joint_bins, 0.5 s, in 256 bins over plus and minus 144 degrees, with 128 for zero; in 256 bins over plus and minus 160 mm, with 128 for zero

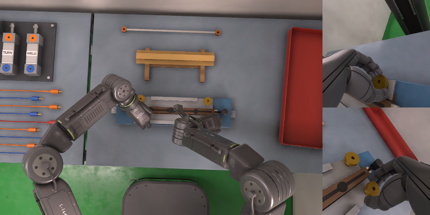R joints 131 4 -143 106 106 -71 147, 487 -124 69, 0 0 -100, 33 -94 0, 27, tips 13 19 105, 20 58 106, 5 59 105, -9 34 55, -18 32 50. L joints 108 29 -122 80 149 -76 -103, 488 105 69, 0 0 -100, 71 70 0, 27, tips 13 -19 104, 20 -58 106, 5 -59 105, -8 -34 56, -18 -33 50. Torso joints 601. Base. Camera 403 25 1240, 11 1 -99, 3 -100 0

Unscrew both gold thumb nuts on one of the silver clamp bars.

128 128 128 128 128 128 128 15 133 164 106 125 108 119 127 109 119 128 128 126 128 128 126 128 128 128 128 128 128 128 12 133 93 106 125 148 119 127 146 119 128 128 126 128 128 126 128 128 128 128
